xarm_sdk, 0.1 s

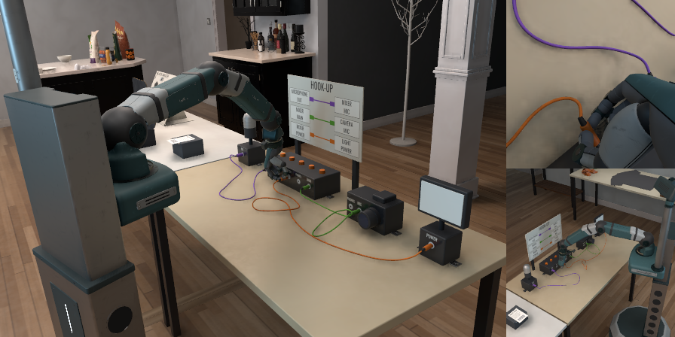R 716 54 37, 15 -58 -80, 11 81 -57, 1, tips 19 34 107, 19 56 108, 7 45 63. Base. Camera -491 -945 672, 68 65 -35, 67 -74 -6
arm.set_servo_cartesian([716.5, 54.0, 37.1, -144.4, 10.6, -179.9])
arm.set_gripper_position(9)
arm.move_thumb(18.6, 34.3, 107.2)
arm.move_index(18.5, 56.3, 107.9)
arm.move_middle(6.8, 44.6, 62.9)
base.move(0.0, 0.0, 0.0)

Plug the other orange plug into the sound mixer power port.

arm.set_servo_cartesian([719.2, 53.2, 37.9, -144.4, 10.8, -179.9])
arm.set_gripper_position(0)
arm.move_thumb(19.1, 40.1, 104.6)
arm.move_index(18.8, 52.0, 105.8)
arm.move_middle(6.8, 44.6, 63.7)
